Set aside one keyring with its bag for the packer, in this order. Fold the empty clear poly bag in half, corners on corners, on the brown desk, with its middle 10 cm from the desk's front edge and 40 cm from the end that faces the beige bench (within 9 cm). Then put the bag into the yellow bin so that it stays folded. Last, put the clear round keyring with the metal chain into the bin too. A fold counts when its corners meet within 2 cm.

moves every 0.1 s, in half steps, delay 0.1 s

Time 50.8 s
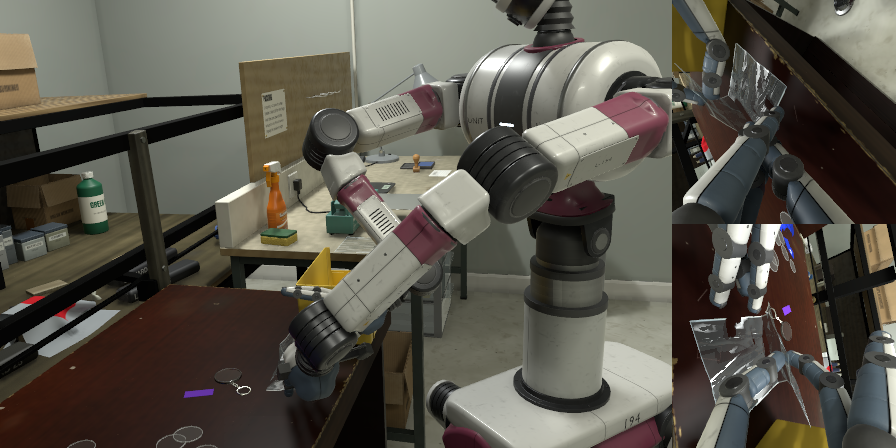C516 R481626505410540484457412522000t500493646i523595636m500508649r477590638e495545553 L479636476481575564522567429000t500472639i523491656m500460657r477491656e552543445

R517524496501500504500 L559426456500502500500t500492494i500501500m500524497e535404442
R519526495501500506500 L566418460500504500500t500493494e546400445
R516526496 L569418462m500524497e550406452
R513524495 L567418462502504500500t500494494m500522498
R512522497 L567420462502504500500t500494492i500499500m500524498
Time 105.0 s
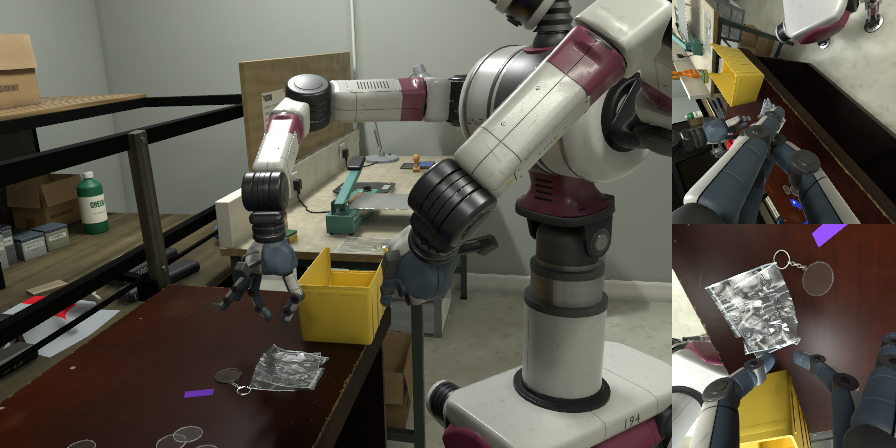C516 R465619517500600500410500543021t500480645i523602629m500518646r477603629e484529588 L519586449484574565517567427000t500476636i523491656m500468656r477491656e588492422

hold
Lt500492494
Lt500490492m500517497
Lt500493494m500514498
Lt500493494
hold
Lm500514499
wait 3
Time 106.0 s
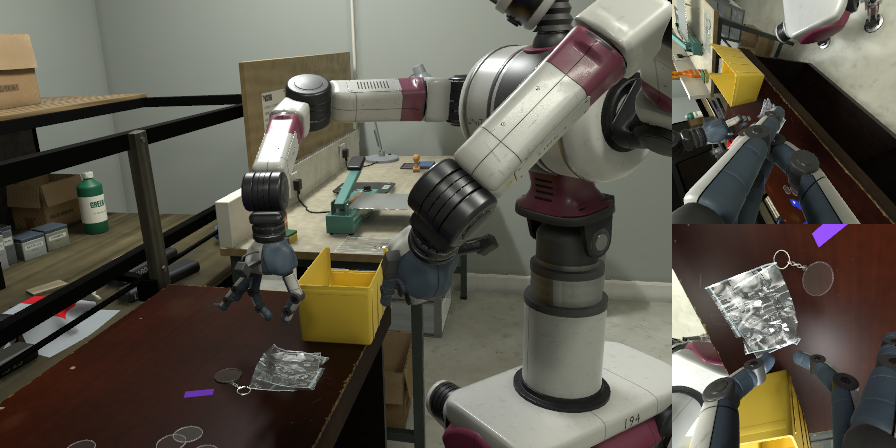C516 R465619517500600500410500543021t500480645i523602629m500518646r477603629e484529588 L519586449484574565517567427000t500475636i523491656m500467656r477491656e588492422

hold
hold
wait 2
Lt500494495
hold
Lm500514498
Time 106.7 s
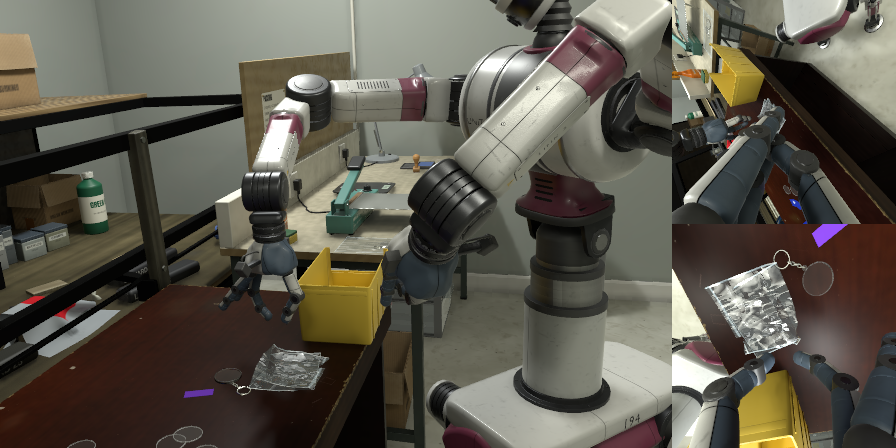C516 R465619517500600500410500543021t500480645i523602629m500518646r477603629e484529588 L519586449484574565517567427000t500475636i523491656m500467656r477491656e588492422

hold
hold
Lm500514499
hold
Lt500494494m500514500
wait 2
Lm500515499
hold
Lt500493495m500515498
Lt500492494m500518497
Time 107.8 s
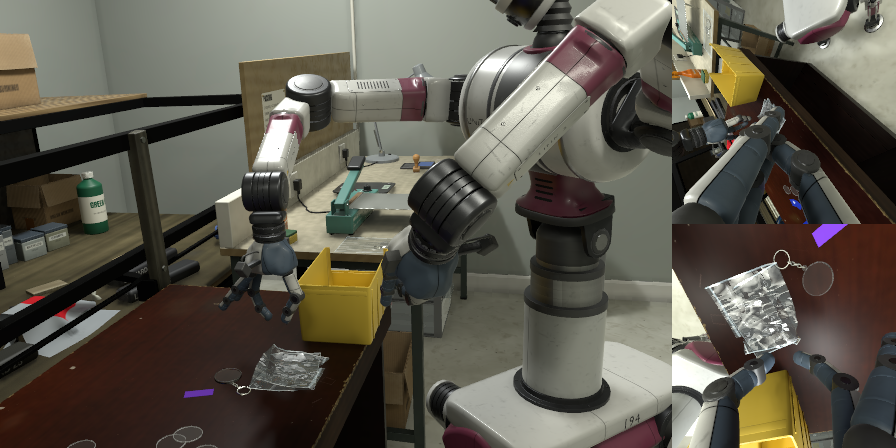C516 R465619517500600500410500543021t500480645i523602629m500518646r477603629e484529588 L519586449484574565517567427000t500475636i523491656m500468656r477491656e588492422

Lt500494495m500514498
hold
Lt500493493m500514499
Lt500494494
hold
Lm500514499
hold
Lt500494495
hold
Lt500493495
hold
Lt500494496m500514498
Lt500493494
Lt500495496
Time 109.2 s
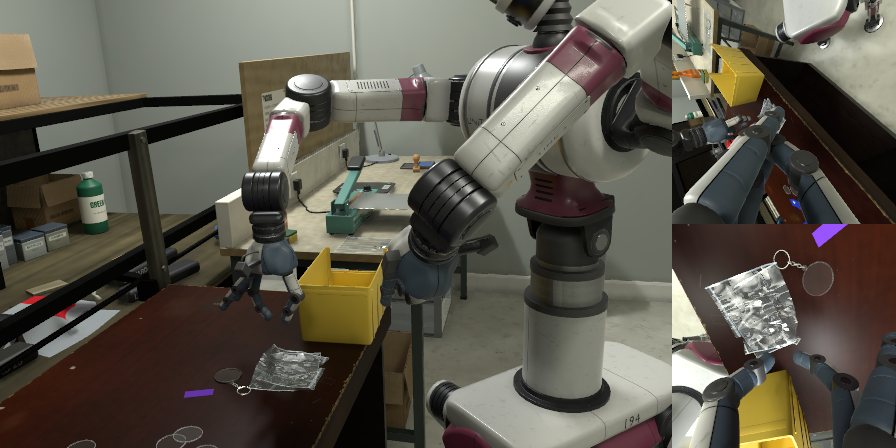C516 R465619517500600500410500543021t500480645i523602629m500518646r477603629e484529588 L519586449484574565517567427000t500475636i523491656m500467656r477491656e588492422

Lt500495495m500514499
hold
Lm500514500
Lt500495495
hold
Lm500515499
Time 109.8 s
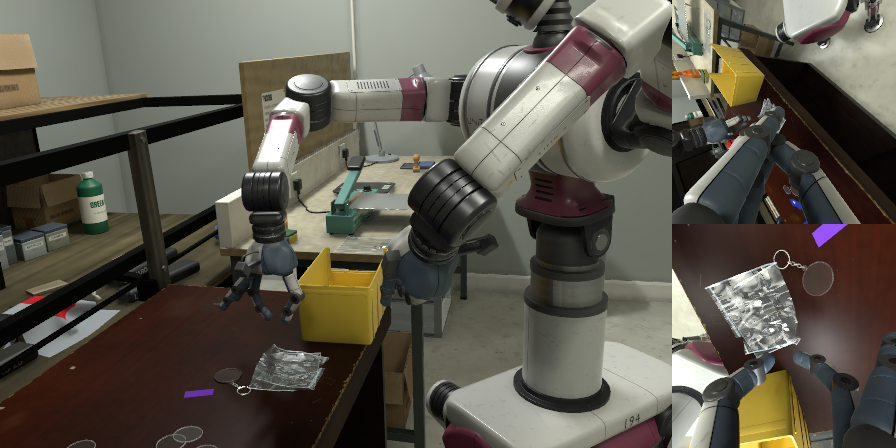C516 R465619517500600500410500543021t500480645i523602629m500518646r477603629e484529588 L519586449484574565517567427000t500475636i523491656m500467656r477491656e588492422

Lt500494495m500514498
Lm500514498
hold
Lm500513499
Lt500493494
hold
R498502500t500496500m500504500
R494512500t500488500m500512500
R489524499500502500500t500481500m500518500
R487530497500504500500m500515500
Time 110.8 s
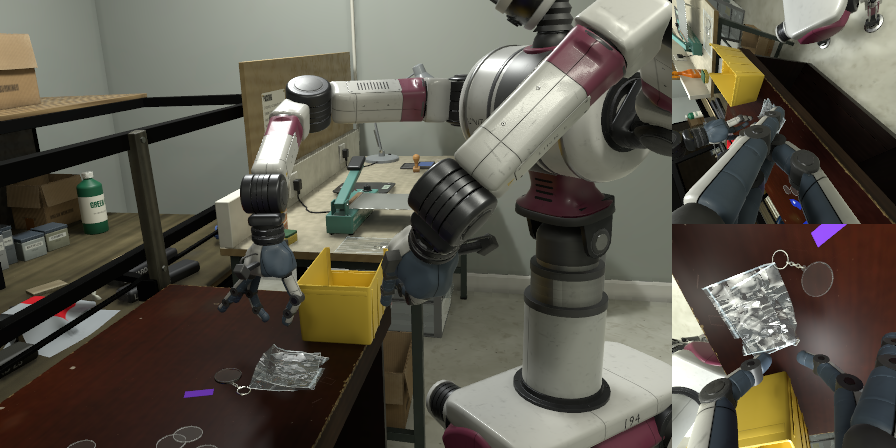C516 R465620517500600500410500543028t500476645i523602629m500522647r477603629e484530587 L519586449484574565517567427000t500475636i523491656m500467656r477491656e588492422

R487530497500504500500
R487530499500504500500 Lt500493495
R487530499 Lm500514498
R489530499498502500500
R493526498 Lt500493494m500514499
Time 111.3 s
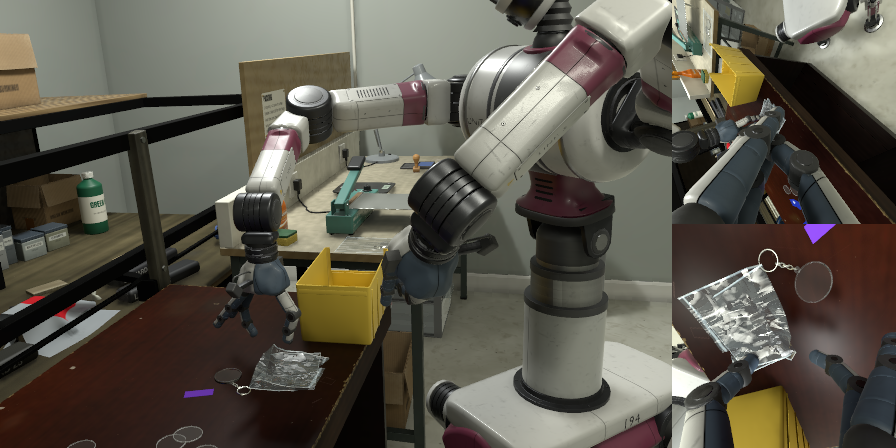C516 R461629516500600500411500546058t500461645i523602629m500537647r477603629e484535584 L519586449484575565517567427000t500475636i523491656m500467656r477491656e588492422

R496526499500502500500 Lt500494494
R498524500
R500524500 L500500500
R500522500
R500522500 Lt500494495
